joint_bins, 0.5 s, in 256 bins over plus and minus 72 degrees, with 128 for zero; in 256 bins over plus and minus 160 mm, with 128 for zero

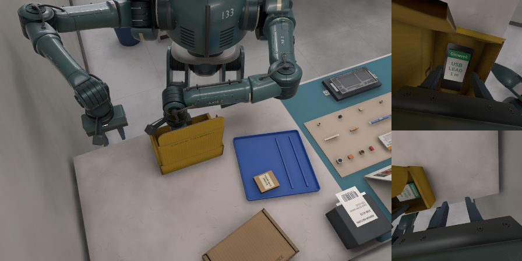R joints 121 55 -118 103 -74 84 23, 455 -281 142, 1 0 -100, 35 -94 0, 40. L joints 93 -1 -95 82 94 -86 13, 417 -91 69, 1 0 -100, -94 -35 -1, 67. Torso joints 307. Base. Camera 864 -18 865, -52 -2 -86, -2 100 -1

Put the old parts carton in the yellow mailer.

128 128 128 128 128 128 128 93 136 135 134 159 135 125 152 162 128 128 128 128
